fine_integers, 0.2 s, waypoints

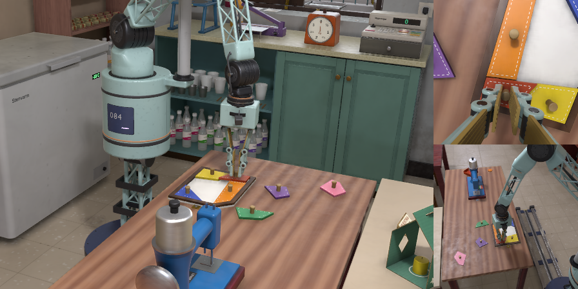R 365 595 49, 0 0 -100, 16 -99 0, 14. Camera 2113 1201 851, -87 -34 -36, -38 93 4
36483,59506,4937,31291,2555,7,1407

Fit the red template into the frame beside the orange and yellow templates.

36486,59503,4137,31305,2558,19,33
